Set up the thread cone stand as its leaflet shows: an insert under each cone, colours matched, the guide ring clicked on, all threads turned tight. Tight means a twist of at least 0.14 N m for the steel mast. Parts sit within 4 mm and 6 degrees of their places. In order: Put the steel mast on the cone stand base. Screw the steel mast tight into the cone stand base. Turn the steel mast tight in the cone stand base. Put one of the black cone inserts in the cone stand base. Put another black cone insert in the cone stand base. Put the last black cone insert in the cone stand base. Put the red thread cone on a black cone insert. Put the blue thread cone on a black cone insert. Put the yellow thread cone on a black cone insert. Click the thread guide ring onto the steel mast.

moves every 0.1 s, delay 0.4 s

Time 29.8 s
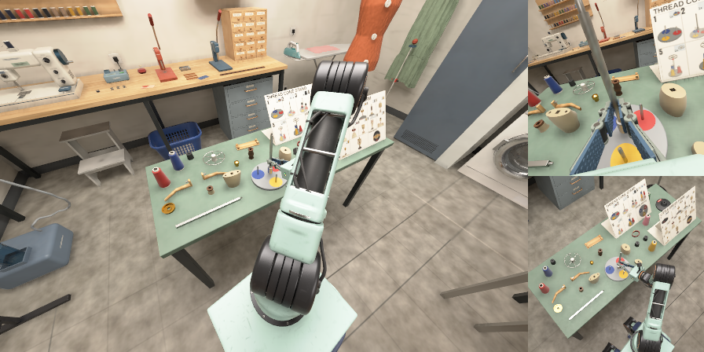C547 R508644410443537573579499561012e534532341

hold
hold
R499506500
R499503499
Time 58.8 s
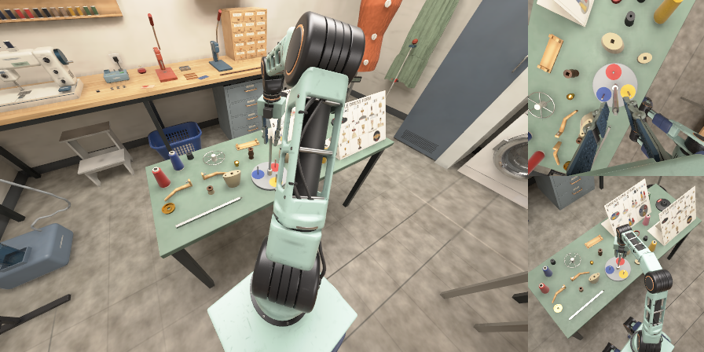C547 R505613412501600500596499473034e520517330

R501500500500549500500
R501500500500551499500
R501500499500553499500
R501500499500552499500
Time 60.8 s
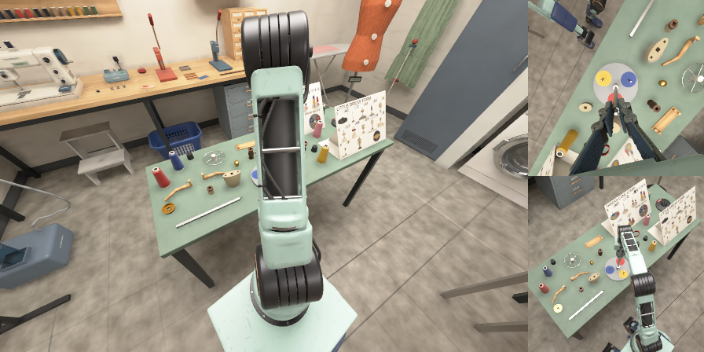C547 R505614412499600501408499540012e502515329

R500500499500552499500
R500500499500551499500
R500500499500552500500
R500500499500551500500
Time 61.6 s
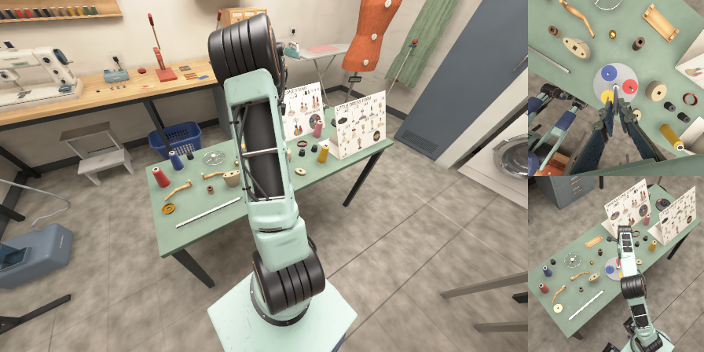C547 R505614412500600501530499595012e492517329

R500500500500551499500
R501499500500547499500
R501499500500530499500
hold
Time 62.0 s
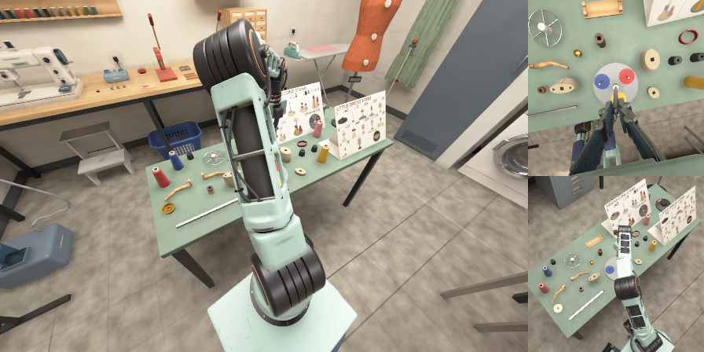C547 R505614412500600501588500547012e487519330

hold
R501499500500500500500
hold
R501499500500500500522
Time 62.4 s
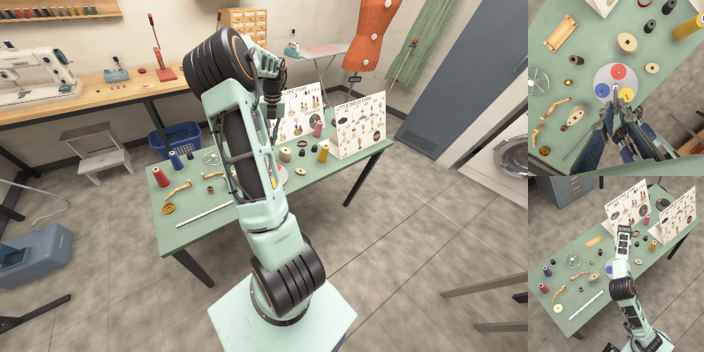C547 R505614412500600500600500493012e482522330

hold
R500500499500495500500
R499501500500476500500
R500500500500457500500
R500500500500448500500
R499500500500446500500
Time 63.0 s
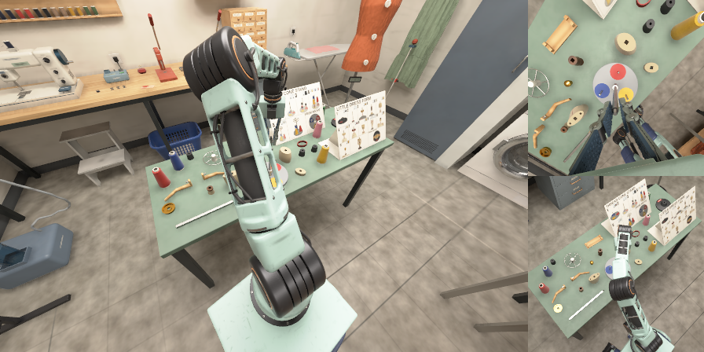C547 R505614412500600500600500493022e482522331

R499500500500445500500
R500500500499446500500
R500500500499446500500
R500500500500445501500
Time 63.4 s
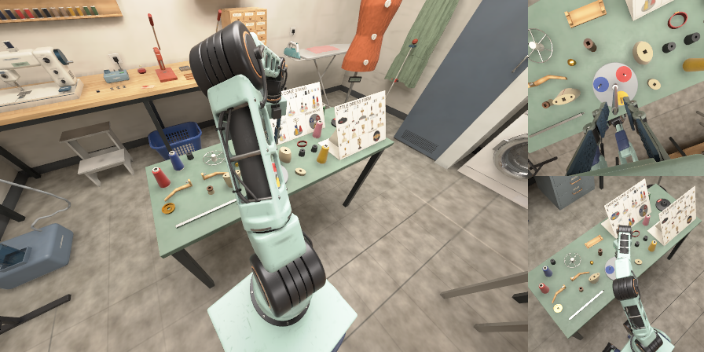C547 R505614412501600500589499545034e486520330

R500500500500446501500
R500500500500446501500
R500500500500446500500
R500500499499447500500
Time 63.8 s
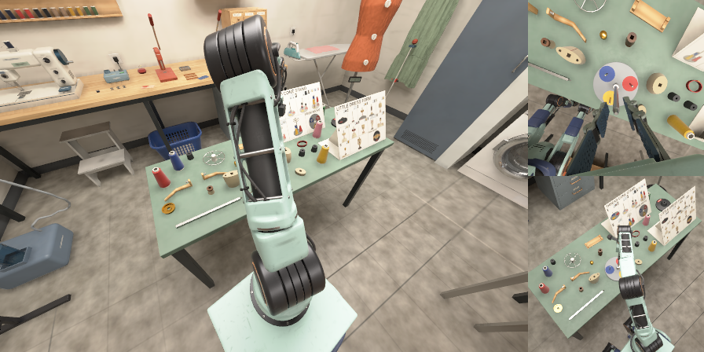C547 R505614412501600500526499596034e492518329

R500500500499445500500
R500500501500446501500
R500500500500445501500
R500500499500446500500
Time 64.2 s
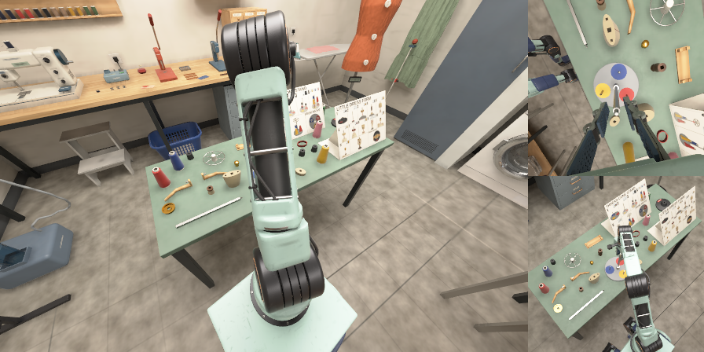C547 R505614412500600501448499585034e497516329

R500500500500445500500
R500500500500446500500
R500500500499446500500
R500500500499446500500
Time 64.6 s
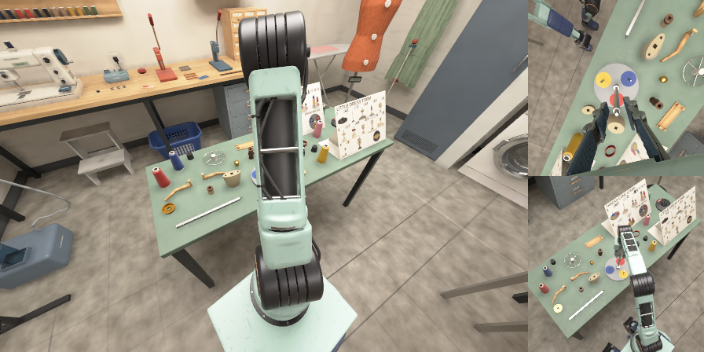C547 R505614412500600500402500519034e502516329

R500500500500446501500
R500500500500446501500
R500500500500445500500
R500500500500446500500
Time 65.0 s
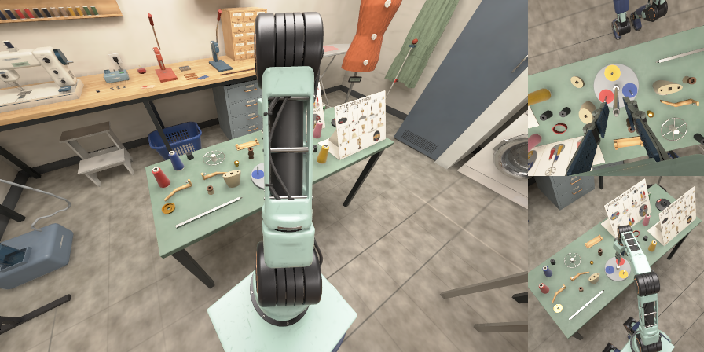C547 R505614412500600500420500441034e507515329

R500500500499446500500
R500500500499445500500
R500500500500446501500
R500500500500449501466
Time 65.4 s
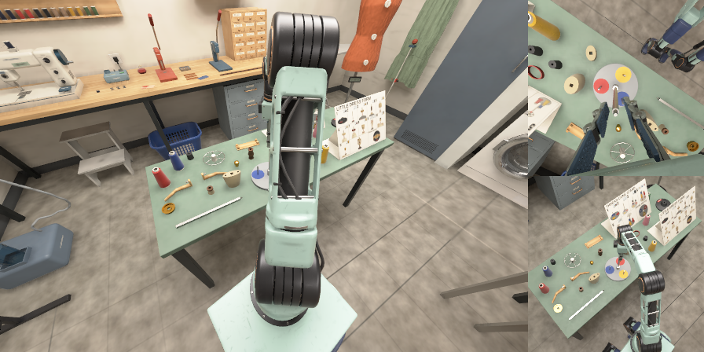C547 R505614412500600500489500401034e512516329

R500500500500470500500
R500501500500495500500
R500500500500522500500
R501500499500543500500
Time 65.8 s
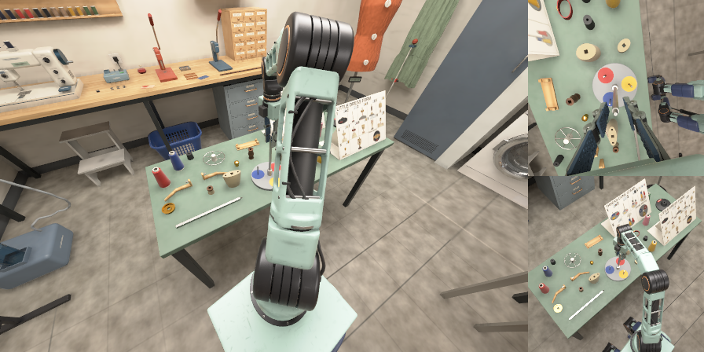C547 R505614412500600500566500425034e517516330

R501500499500553499500
R501500499500555499500
R501500499500555499500
R501500499500556499500
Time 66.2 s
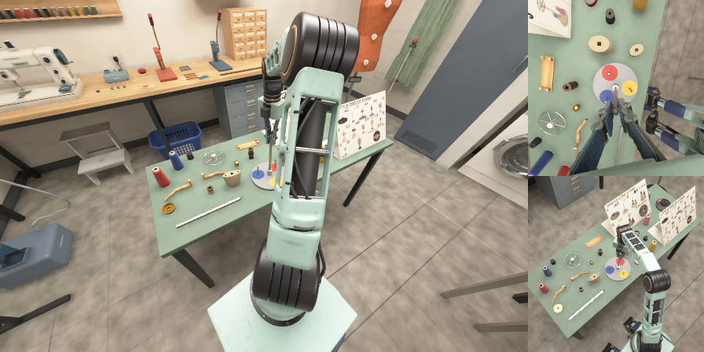C547 R505614412500600500575500434013e518516330

R501500499500556499500
R501500499500555500500e493500500
R501500499500555500500
R501500499500555500500
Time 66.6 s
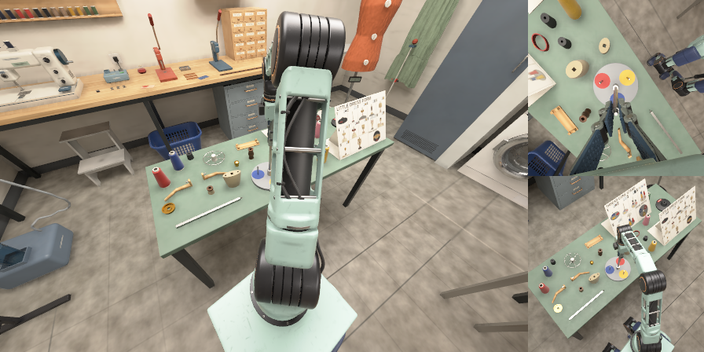C547 R505614412500600500504500400012e513516329

R501500499500555499500
R501500498499555499500
R501500498500555500500
R501500498500555500500
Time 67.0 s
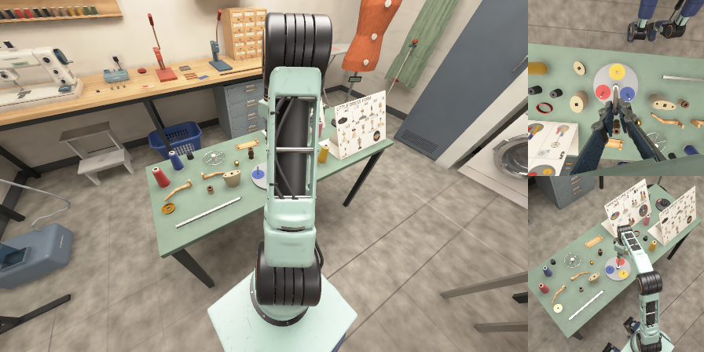C547 R505614412499600500429500430012e509515329

R501500499500556499500
R500500499499556499500
R500500499499555500500
R500500499500555500500
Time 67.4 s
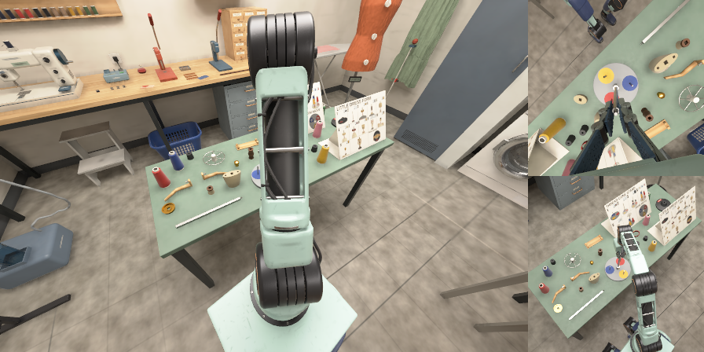C547 R505614412499600501400499505012e504515329

R500500499500555499500
R500500499500556499500
R500500499500554499500
R500500499500554500500
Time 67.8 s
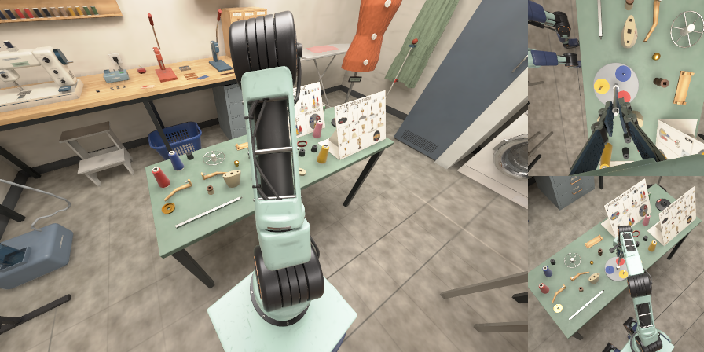C547 R505614412500600501445499584012e497516329

R500500499500555500500
R500500499500555499500
R500500499500554499500
R501500499500554499500
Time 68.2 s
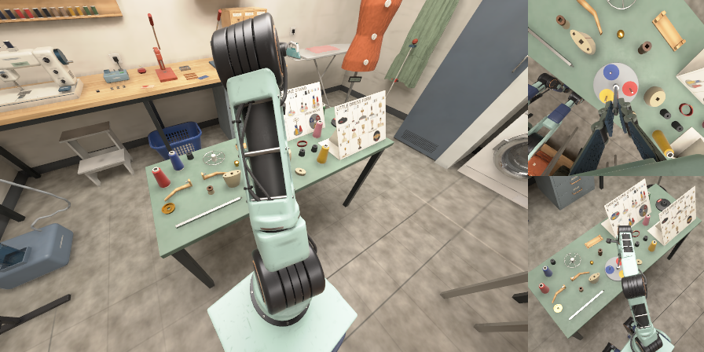C547 R505614412500600501515499599012e493517329

R501500499500555499500
R501500499500551499500
R500500500500531499500
R501500500500511500500
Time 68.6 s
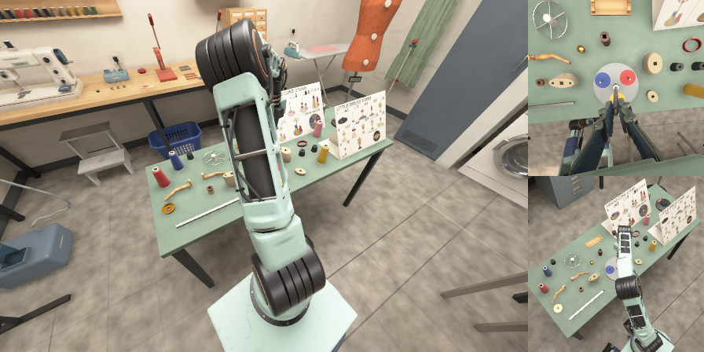C547 R505614412500600500583500555012e487519330

R501500501500502500500
hold
R501500500500500499514
hold
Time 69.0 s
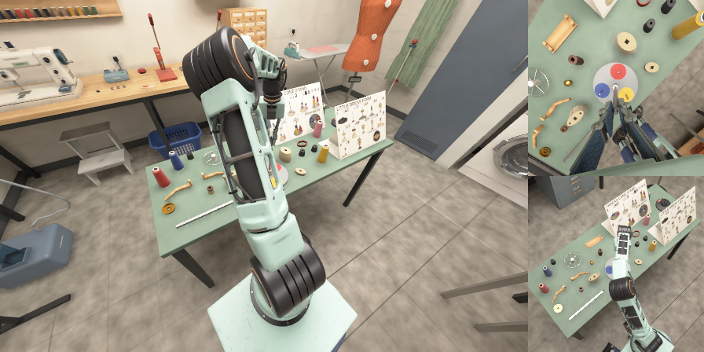C547 R505614412501600500600500491012e482522330

hold
R500500501500500500500
R499500501500496500500
R499500500500477500500
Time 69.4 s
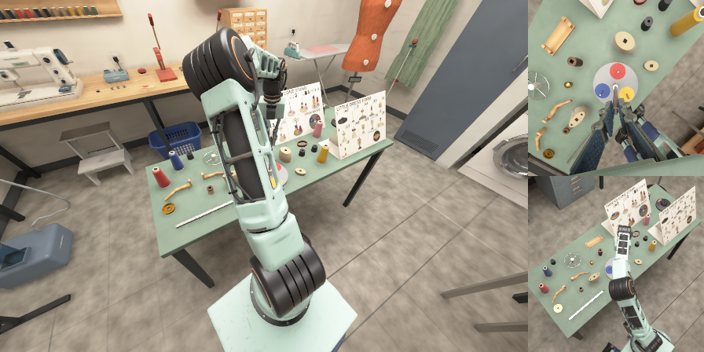C547 R505614412500600500599500489012e482522331

R500500500500457500500
R500500499500448501500
R500500500499447501500
R500499500500446500500
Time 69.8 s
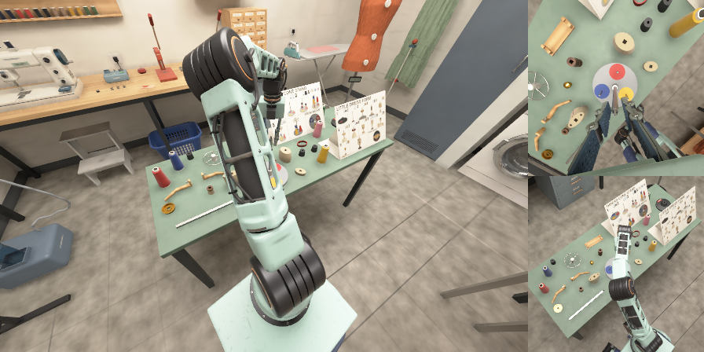C547 R505614412501600500600499491026e482522331

R500500500500446500500
R500500500500447501500
R500500501500447501500
R500500500500446500500
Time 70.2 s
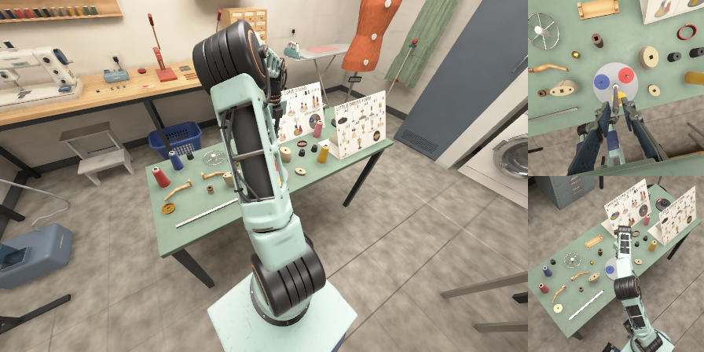C547 R505614412500600500580500559026e487519330

R500500499500446500500
R500500500499446500500
R500500500499446500500
R499500500500446501500
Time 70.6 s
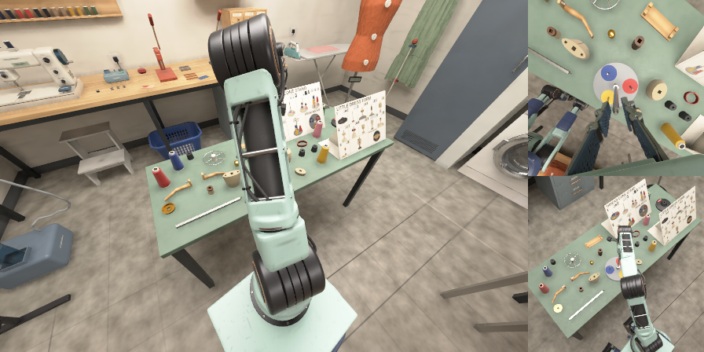C547 R505614412500600501512499599026e493517329

R500500500500446501500
R501500500500446500500
R500500500500447500500
R500500500499446500500
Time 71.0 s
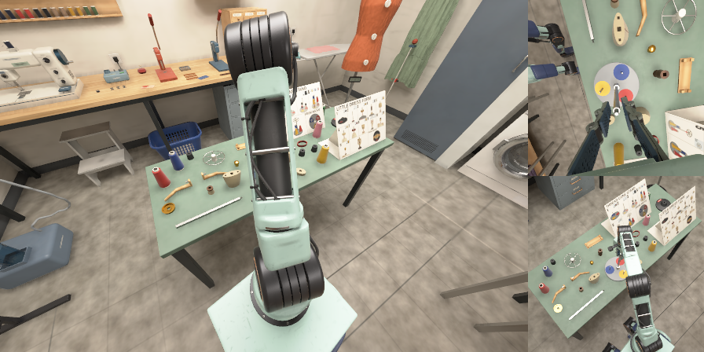C547 R505614412501600500435500576026e498516329

R500500500499447500500
R500500500500446501500
R500500500500446501500
R500500500500446500500
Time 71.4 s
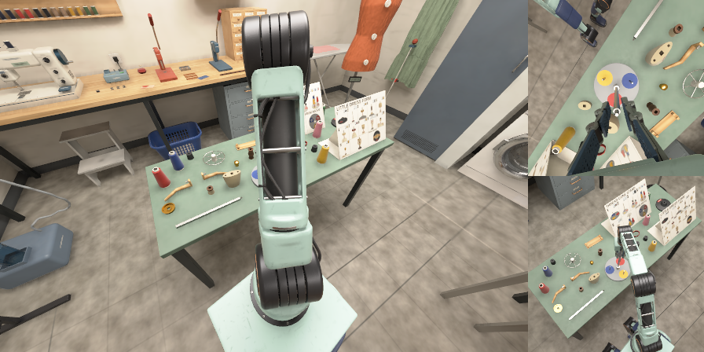C547 R505614412500600501400500504026e503515329

R499501500499447500500
R500500500499446500500
R500500500500446501500
R500500500500447501500
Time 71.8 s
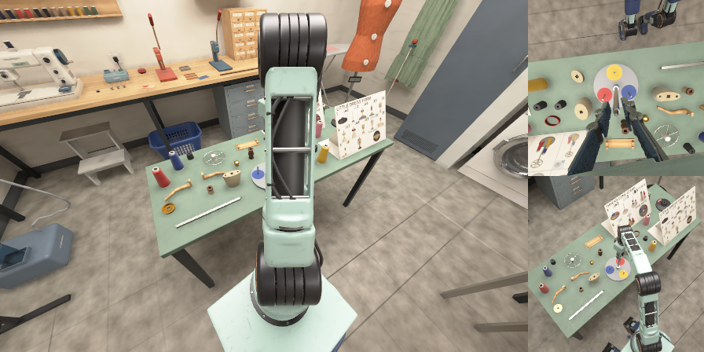C547 R505614412500600500429500429026e508515329

R500500500500450500524
R500503500501466498500
R500506499503485496500
R500511500505493493500
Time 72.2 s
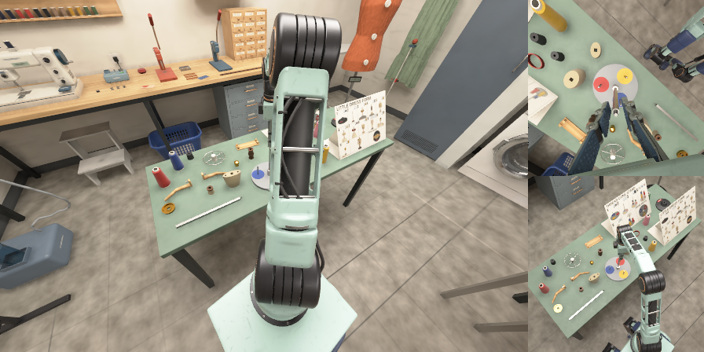C547 R505614412500600500503500400026e513516330

R501516500507492490500
R501519500508491488500
R500519499509490488500
R500519499509489489500
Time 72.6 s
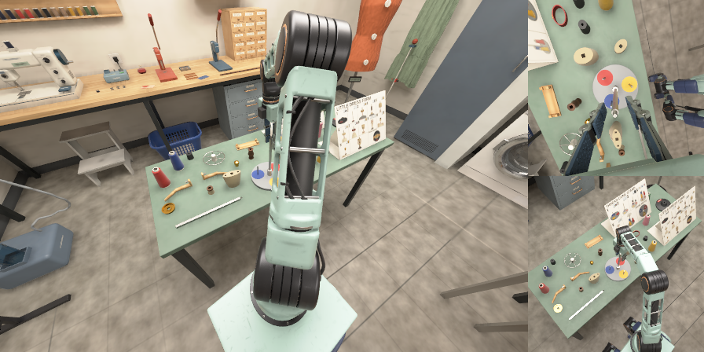C547 R505616412503600502552500414050e515516329

R501521499509488489500
R501521500510488490500
R500521500510488491500
R500521500510488491500
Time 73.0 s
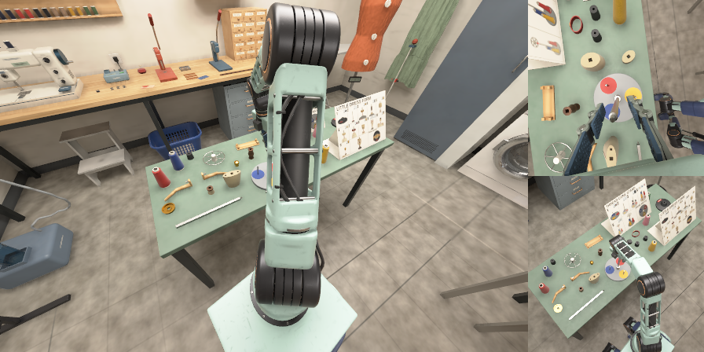C547 R505623412518597515563500422050e509513326

R500523500511488492500
R500521499510489494500e471505500
R500518499508490495500e470507501
R501515500507491496500e471509502
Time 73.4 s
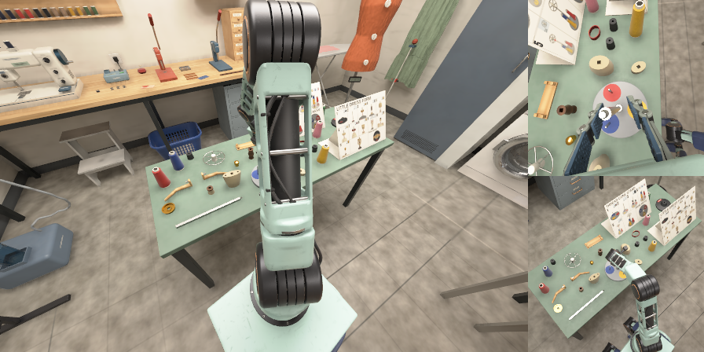C547 R506632412528590533576500435050e502512324

R500513500505492497500e478509503
R501513499504493497500e494508507
R501514500505493497500e511507513
R501519500506490497500e523509521
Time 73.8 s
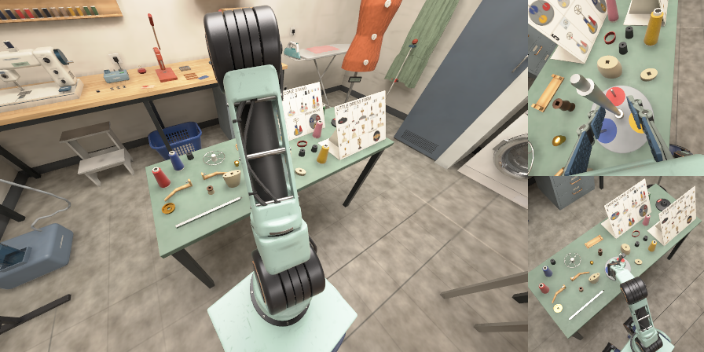C547 R506642412529581550586500449050e490515325

R499522501507487498500e527513525
R498523501506487499500
R498520501504488500500
R499515500503491500500
